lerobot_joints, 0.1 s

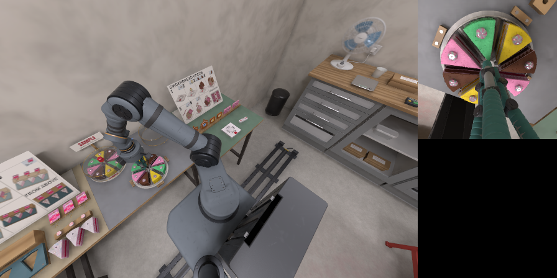R joints 27 -62 41 108 -10 34 -48, 504 138 68, 2 1 -100, 96 -27 2, 5. Torso joints 793. Base. Camera -7 117 799, 43 -42 -80, -70 -72 0
{"j1.pos": 27.0, "j2.pos": -61.8, "j3.pos": 40.6, "j4.pos": 108.5, "j5.pos": -9.6, "j6.pos": 34.5, "j7.pos": -47.6, "grip.pos": 4, "t1.pos": 793.4, "forward.pos": 0.0, "left.pos": 0.0, "turn_left.pos": 0.0}

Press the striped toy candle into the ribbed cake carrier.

{"j1.pos": 27.7, "j2.pos": -62.3, "j3.pos": 40.1, "j4.pos": 109.7, "j5.pos": -9.2, "j6.pos": 33.8, "j7.pos": -47.7, "grip.pos": 0, "t1.pos": 793.4, "forward.pos": 0.0, "left.pos": 0.0, "turn_left.pos": 0.0}
